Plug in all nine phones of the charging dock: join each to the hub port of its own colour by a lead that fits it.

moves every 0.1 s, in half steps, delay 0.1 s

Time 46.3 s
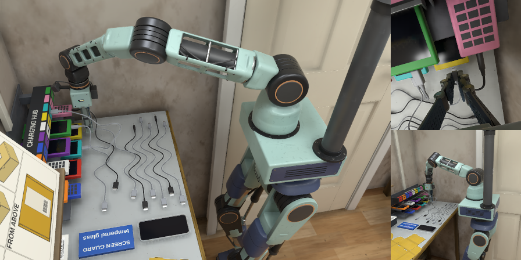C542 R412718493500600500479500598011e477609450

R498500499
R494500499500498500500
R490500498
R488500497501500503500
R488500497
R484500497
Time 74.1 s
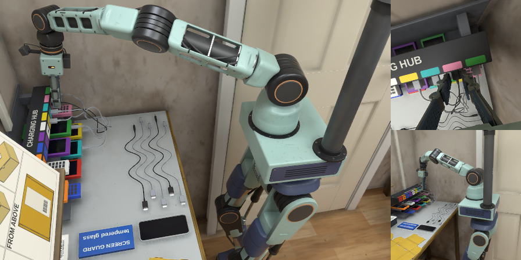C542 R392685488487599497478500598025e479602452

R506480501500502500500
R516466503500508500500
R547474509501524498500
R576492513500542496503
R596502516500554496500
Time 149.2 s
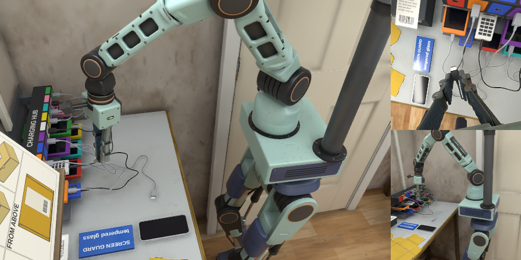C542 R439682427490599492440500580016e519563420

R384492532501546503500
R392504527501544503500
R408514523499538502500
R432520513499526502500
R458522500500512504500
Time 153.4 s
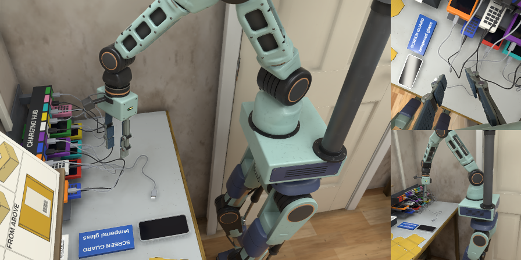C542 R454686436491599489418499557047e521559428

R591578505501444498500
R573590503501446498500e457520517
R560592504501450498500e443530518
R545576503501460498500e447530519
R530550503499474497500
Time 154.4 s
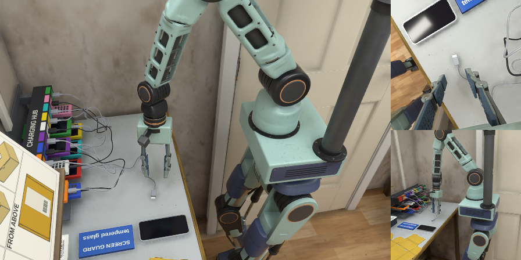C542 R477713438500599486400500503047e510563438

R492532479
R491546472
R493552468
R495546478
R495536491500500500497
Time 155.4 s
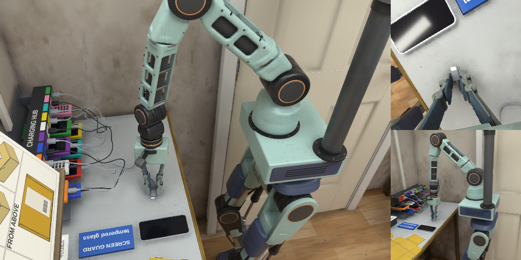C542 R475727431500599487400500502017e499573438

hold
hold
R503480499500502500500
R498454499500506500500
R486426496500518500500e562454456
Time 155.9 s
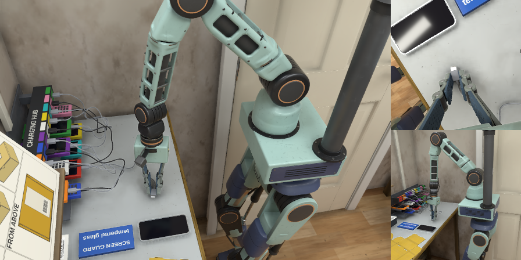C542 R475724431499599486400500504016e500572438

R477408494500534500500e579450449
R469394490500544500500
R464390488501550498500
R450396484501552498500
R433408478500554500500
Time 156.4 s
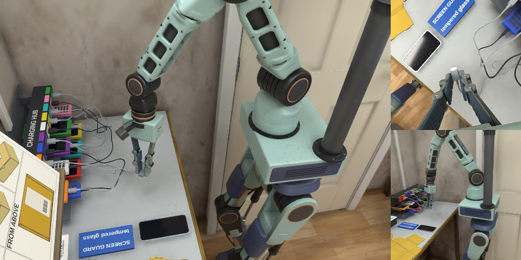C542 R468697429494599487408500539016e521559429

R413432473500556500500
R397452470500556500500e481528445
R390470466500552500500
R386474465502550501500
R386480465501552503500
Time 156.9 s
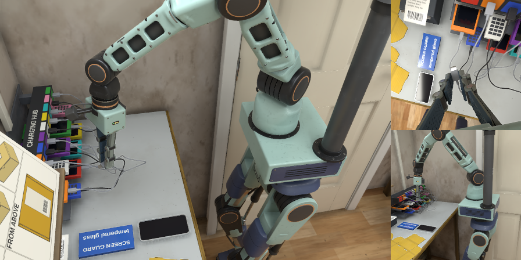C542 R443683420490599492438500578016e522562417

R386490465499552502500
R396504467499548502500
R411516474499542502500e450570470
R437520484498526504500e462554482
R462520491498510504500
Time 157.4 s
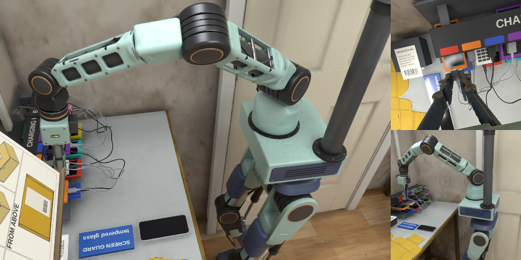C542 R416682412488599497476499597016e507581406

R481512498498504504500
hold
hold
hold
hold
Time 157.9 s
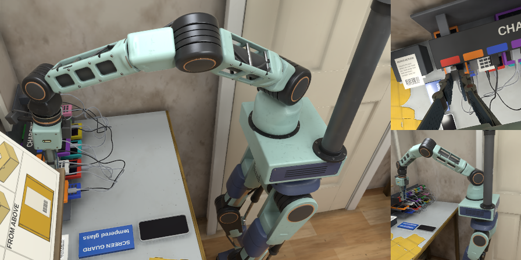C542 R412685411486599497478500598016e504585405

hold
R498500499501500498500
R495500497
R490502498
R490502498
R489502499499500502500
R486502498
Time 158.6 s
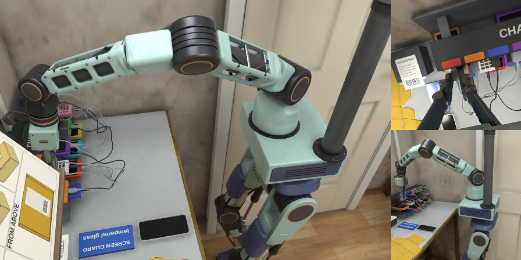C542 R411685410487599497478500598016e502587405

R484502497
R480502495500500504500
R476502495
R474502494
R476502495497500505500
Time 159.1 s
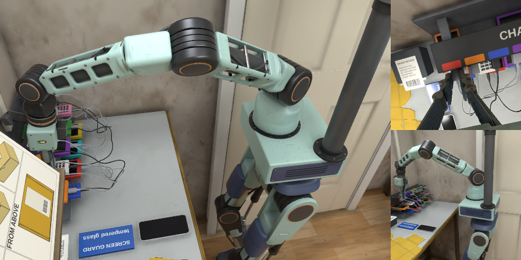C542 R410684410487599498478499598016e501588406

hold
hold
R490502498501500503500
R496500498
R502500501500500500500
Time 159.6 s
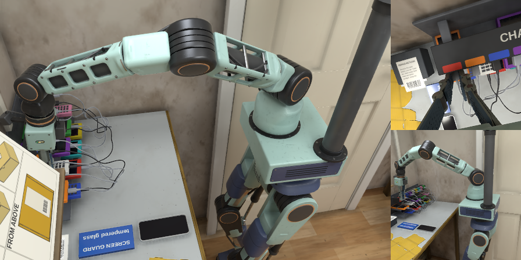C542 R409685410487599497479500598016e501588406

R504500502500500500510
R504500500500498500509
hold
R502500501500500500500
R501498503
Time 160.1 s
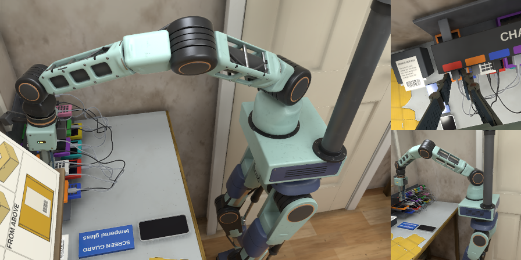C542 R410685410486599497478500598025e502587406

R505480504
R514460509499500502540
R537456528499502506540
R562460551498502510540e566426511
R578464565497500512540e578418521
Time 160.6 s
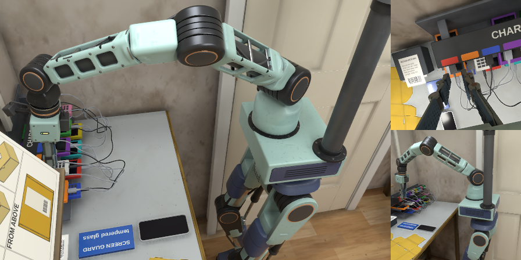C542 R413678413484599497479500598032e507580407

R582464569499502513540
R582466569499502513540
R582466567499502513540
R581466568499502511540
R582466569499502511538
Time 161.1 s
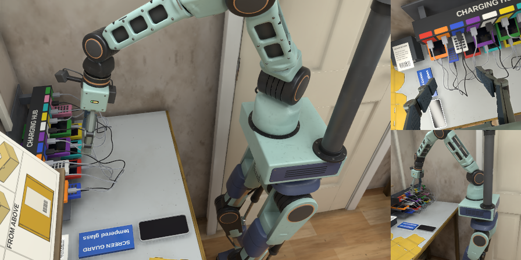C542 R435669432471596494480500598100e529558419

R581466568499502511500
R578466565498502510500
R565474555498500508500
R547484542500500504500
R537484535500502504500
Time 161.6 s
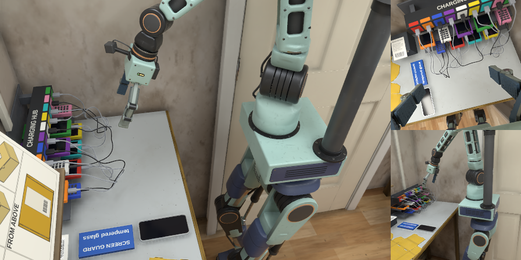C542 R456661449461592492481501598138e554545450

R537480535499502506500
R538480533499502506500
R529486527500502504500
R516492514
hold
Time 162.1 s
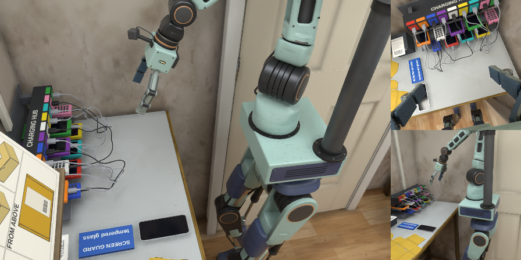C542 R466657457456589491481501598138e571548473

hold
hold
R499500502
hold
hold
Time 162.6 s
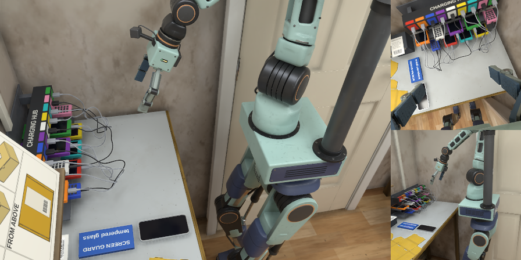C542 R466656458456590491482500598138e571548473

hold
hold
hold
hold
hold
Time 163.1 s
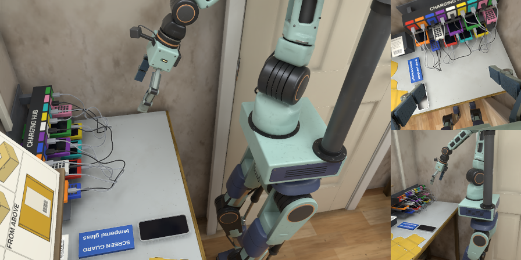C542 R466656458456590491482500598138e571548473

hold
hold
hold
hold
hold
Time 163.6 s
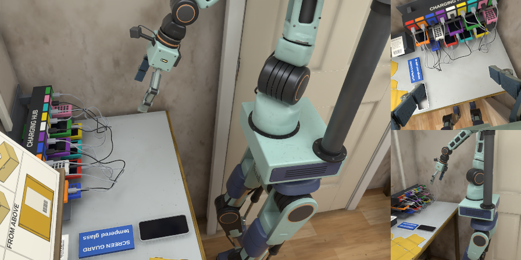C542 R466656458456590491482500598138e571548473

done
